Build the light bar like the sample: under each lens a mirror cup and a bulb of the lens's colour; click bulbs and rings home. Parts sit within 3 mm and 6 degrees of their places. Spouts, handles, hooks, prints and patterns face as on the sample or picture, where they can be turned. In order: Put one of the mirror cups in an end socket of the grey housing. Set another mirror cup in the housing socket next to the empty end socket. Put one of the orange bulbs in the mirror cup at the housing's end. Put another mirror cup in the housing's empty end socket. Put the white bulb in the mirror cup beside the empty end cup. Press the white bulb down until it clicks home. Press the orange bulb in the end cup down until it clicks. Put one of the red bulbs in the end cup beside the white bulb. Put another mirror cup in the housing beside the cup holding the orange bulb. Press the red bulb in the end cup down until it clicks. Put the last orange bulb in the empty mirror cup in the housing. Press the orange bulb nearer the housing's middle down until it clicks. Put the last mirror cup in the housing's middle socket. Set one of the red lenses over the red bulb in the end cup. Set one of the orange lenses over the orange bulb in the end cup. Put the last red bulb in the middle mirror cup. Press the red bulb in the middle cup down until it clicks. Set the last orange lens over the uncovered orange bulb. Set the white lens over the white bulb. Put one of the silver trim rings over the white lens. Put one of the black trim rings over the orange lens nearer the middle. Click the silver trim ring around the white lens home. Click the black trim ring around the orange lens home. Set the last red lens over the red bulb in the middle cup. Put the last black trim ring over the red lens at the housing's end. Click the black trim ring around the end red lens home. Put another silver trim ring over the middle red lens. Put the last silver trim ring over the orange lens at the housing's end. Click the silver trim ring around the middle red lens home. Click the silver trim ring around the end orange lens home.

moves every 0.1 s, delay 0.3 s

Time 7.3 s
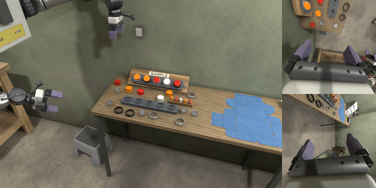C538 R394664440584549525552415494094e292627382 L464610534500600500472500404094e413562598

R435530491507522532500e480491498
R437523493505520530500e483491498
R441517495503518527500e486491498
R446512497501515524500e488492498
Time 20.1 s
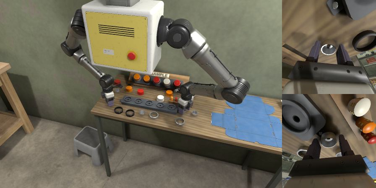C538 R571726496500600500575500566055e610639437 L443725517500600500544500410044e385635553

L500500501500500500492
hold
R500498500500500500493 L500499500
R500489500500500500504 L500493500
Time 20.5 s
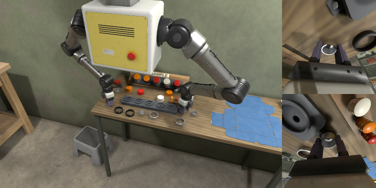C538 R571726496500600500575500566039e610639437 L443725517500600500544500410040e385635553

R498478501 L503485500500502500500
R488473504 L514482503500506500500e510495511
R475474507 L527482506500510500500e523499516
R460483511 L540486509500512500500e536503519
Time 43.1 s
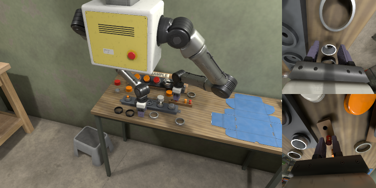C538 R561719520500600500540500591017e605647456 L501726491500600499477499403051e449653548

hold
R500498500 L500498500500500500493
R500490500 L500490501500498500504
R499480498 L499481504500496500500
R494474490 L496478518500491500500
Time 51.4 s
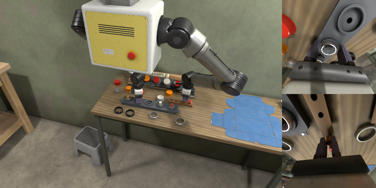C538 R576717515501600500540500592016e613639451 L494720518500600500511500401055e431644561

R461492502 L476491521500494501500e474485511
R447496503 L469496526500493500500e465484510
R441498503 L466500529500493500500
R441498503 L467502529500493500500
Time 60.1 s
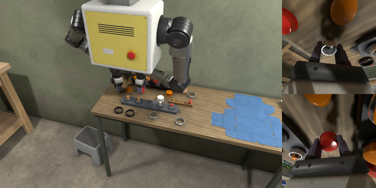C538 R500720548500600501540499592047e557664490 L457719551500600500548500412040e391626564

R538492464 L544490469500492500500
R538492464 L545490469500493500500
R538492464 L544490468500493500500
R538491465 L544491468500493500500e544520490
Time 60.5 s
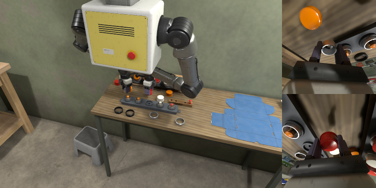C538 R515715534500600501540500592047e572664479 L474714539500600500557500418040e402633564

R538492465 L544491470500492500500e544518488
R537492465 L544491470500492500500e545517486
R537492465 L543492469500493500500
R534493468 L538498472500494500500
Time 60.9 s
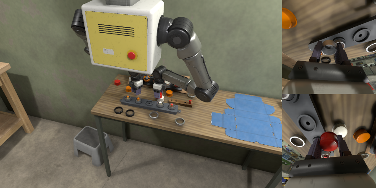C538 R531711519500600500540500592047e588660464 L493710526500600500565500424040e419642562

R530496472 L531504479500494500500
R520502481 L518513488500495500500
R512506488 L507518495500496499500
R504506496 L500516499
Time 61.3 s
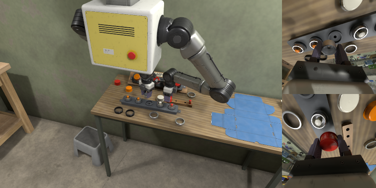C538 R546708506500600500540500592047e602650451 L510708515500600500572500431040e437649555

R501505499 L499508500
L501502500500500500500
hold
L500500500
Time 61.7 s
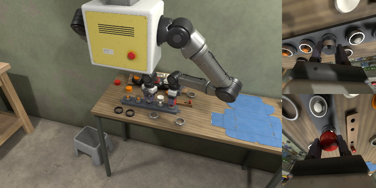C538 R551710501500600500540500592047e607645445 L513714513500600500575500434040e441653550

hold
R500501500 L499501500
R500506500 L499505500
R500513500 L499509500
R500515500 L500511500e502500499
R500513500 L500510500
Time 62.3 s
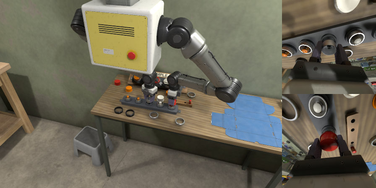C538 R551711502500600500540500592047e607645445 L513715513500600500576500434040e441653549

R500511500 L501509500
R500509500 L500507500
L500504500
R500501500
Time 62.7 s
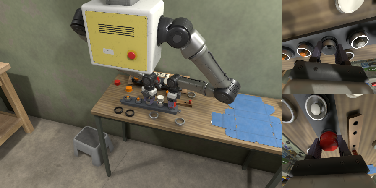C538 R551716502500600500540500592047e605646445 L513719513500600500575500434040e442653549

hold
hold
R500501499500500500510 L499501500500500500521
R500501499500500500506
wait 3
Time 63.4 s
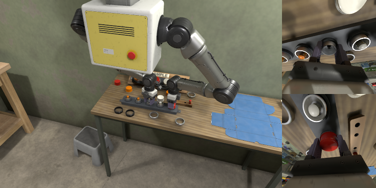C538 R551718502500600500540500592047e604647445 L513720513500600500575500434040e442654548

hold
hold
hold
R500495500 L500495500
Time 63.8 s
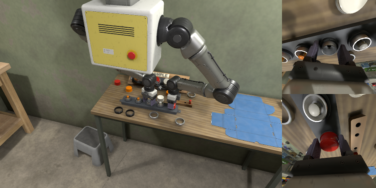C538 R551719501500600500540500592053e604647445 L513721513500600500575500434061e442654548

R500487500 L501486500501498500500
R501480501 L507480505502496499500
R502478502 L518481513503494497500
R511483504 L530488523505491496500
R525492508 L539498530506489496500e524495501
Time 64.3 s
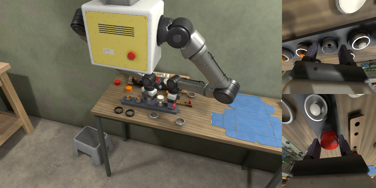C538 R551716501500600500540500592053e605646445 L513718513500600500576500435061e442654549

R538500512 L545504534507488496500e530494498
R546505515 L546506536507488496500e532494495
R547507516 L544505535507488496500e532494492
R546507514 L543506534507488496500e533494490
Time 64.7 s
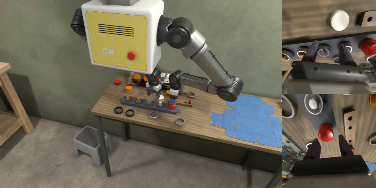C538 R555710503500600500540500592053e609642446 L523713521504600507583500445061e448652550

R540506513 L538505529507489496500e532494489
R532504510 L530504524506492497500
R520503507 L519503516504495498500
R510502503 L509502509502497499500
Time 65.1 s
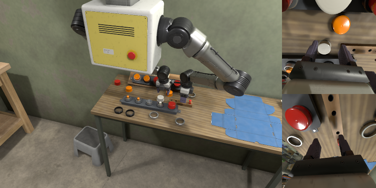C538 R574712510500600500540500592053e616635447 L541716536507598518592500460061e461649547

R504501501 L504501503
hold
hold
hold
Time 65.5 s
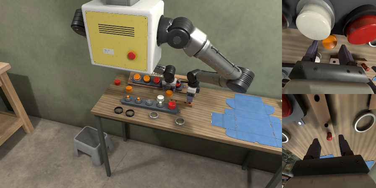C538 R583713513500600500540500592053e618632447 L551717543508597524595500468061e470648544

R499509500500500500477 L500507499
R499516500 L500514499
R499515500 L500518499
R500508500 L500517499
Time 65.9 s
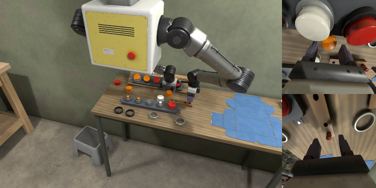C538 R584713513500600500540500592053e618632447 L551717544508597524595500468061e470648544

R500504500 L501512500
L500506501
L500502500
hold
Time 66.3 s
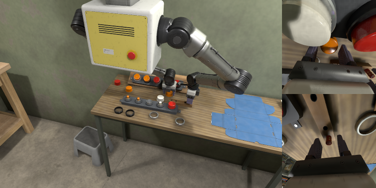C538 R584719513500600500540500592041e616635448 L551724543508597524595500468061e471649540

hold
hold
R500500500500500500481 L500500500500500500482
hold
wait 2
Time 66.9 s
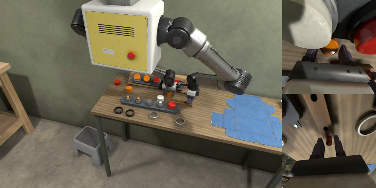C538 R583719513500600500540500592030e616635448 L551725543508597524595500468061e472649539

hold
hold
hold
L500500500500500500495
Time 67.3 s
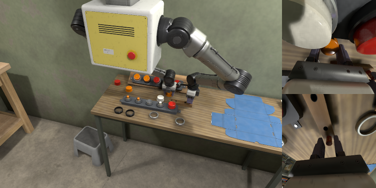C538 R583719513500600500540500592024e616635448 L551725543508597524595500468047e472649539

R500500500500500500494 L500494500
L500483500
L500468501e494492517
L500454501e493488523
R500494501 L499447501e493486523
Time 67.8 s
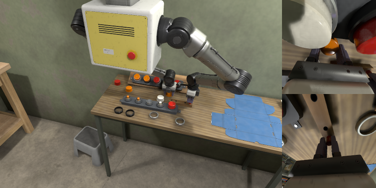C538 R583719513500600500540500592016e616635448 L551725543508597524595500468047e472649540

R500485500 L497448500e494488520
R494478500 L487461497e488493517
R482476500 L472480493e476501514
R466480501500499500500 L456496489e464508511
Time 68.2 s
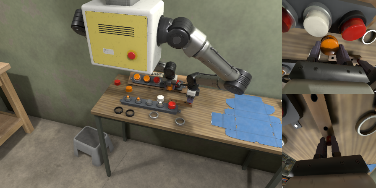C538 R583718513500600500540500592016e616635448 L551708543509597524595500468047e468645548

R452489501 L446506486e455512508
R445496501499499500500 L443510485e452512506
R443498500499499500500 L442512485e451510503
R443498501 L442512485e451508502
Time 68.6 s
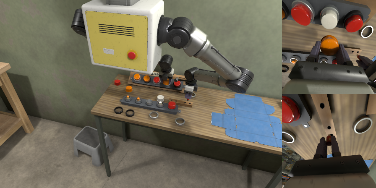C538 R577709513500600500539500592016e617634448 L541697541509597524595500468047e459645554

R443499501500499500500 L443512485e451506500
R443500501 L444511486e451504498
R443499501500499500500 L443511486e451501496
R444499500500499501500 L443511486e451499495
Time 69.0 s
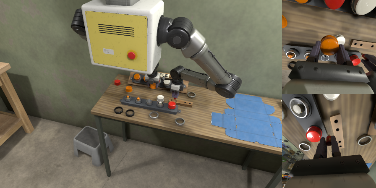C538 R554708513500600500538500592016e607645453 L517701534509597524595500468047e438649555

R446499501500499501500 L444511485e451497493
R453499500500499500500 L450510487e457495493
R462499501 L460508489
R475499500500499500500 L473505493
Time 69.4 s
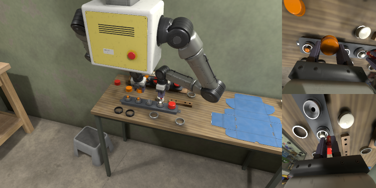C538 R530707513500600500537500593016e592657460 L494706528508597524595500468047e418650553

R488499500 L485503496
R497500500 L495501499
hold
L500500500
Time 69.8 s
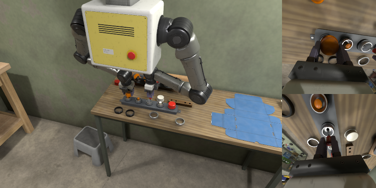C538 R514707513500600500536500593016e580664464 L477709523508597524595500468047e403648550

hold
R500500500
R500505500 L500504500
R500515500 L500510500
R500521500 L500515500
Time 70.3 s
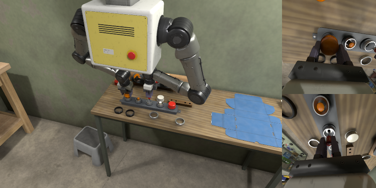C538 R513707513500600500535500593016e579664465 L475709522508597524595500468047e401648550

R500520500 L500515500
R500516500 L500512500e503502499
R500513500 L500510500e503501500
R500509500 L500507500
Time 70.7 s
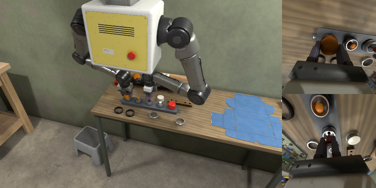C538 R513712513500600500535500594016e578664464 L475713522508597524595500468047e402648549

hold
hold
R500501500500500500510 L500501499500500500514
R500501500500500500507
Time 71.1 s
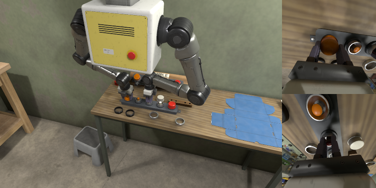C538 R513717513500600500535500594016e578664463 L475717523508597524595500468047e402649548

hold
hold
hold
hold
R501499500 L500498501
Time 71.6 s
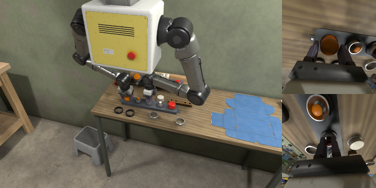C538 R513717513500600500535500594016e578665463 L475718522508597524595500468060e402649548

R500494500 L499491500499500501500
R501488501 L499482501498500501500
R503490508 L500476506496500501500
R506497513 L501476513495500502500
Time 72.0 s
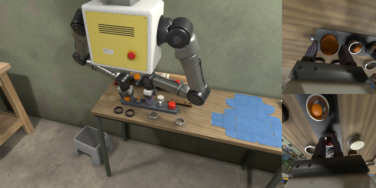C538 R513717513500600500535500594023e578664463 L475717522508597524595500468061e402649548

R504506511 L501488528494500502500e497482519
R501511504 L501502539494500502500e497479521
R500512500 L500512548493500503500
R500516499 L500517548492500503500
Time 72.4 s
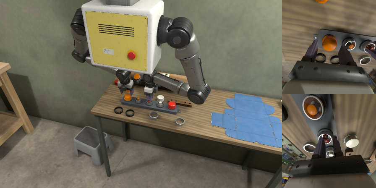C538 R514714515500600500535500593023e578664465 L475709525506598520595500468061e401646552

R500516499 L500517548492500503500
L499516545493500502500
R500509499 L499512536495500502500e507491511
R500504499 L499510526496500502500
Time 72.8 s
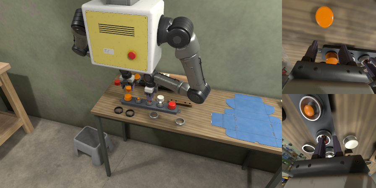C538 R515715517499600499535501594023e578664466 L476713545503600508595500468061e400638559

R500503499 L500505516
L500502507499500500500
hold
hold
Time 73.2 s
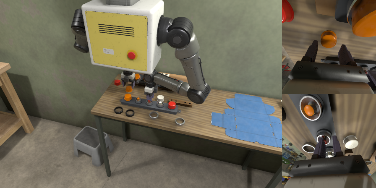C538 R515715516500600499535501594023e578664466 L475718559500600501595500468061e402635563

R499503500
hold
R500502500501500500538
R500495500
R503488502
R515490510500499500500
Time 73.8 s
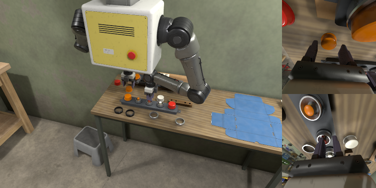C538 R515715516500600499535501594023e578664466 L475718560500600500595500468061e403634564

R528498518
R537507524500498499500
R538512525500498500500
R532513521500498500500
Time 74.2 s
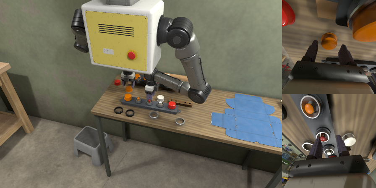C538 R515712517500600500535500594041e580663467 L475718560500600500595500468061e403634564

R523512514
R511508507
R503505502
hold
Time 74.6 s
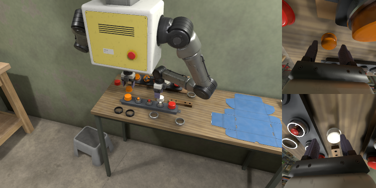C538 R531716528500600500532500595061e588659470 L475718560500600500595500468061e403634564

hold
hold
R500507500 L500507500
R500514500 L499514500
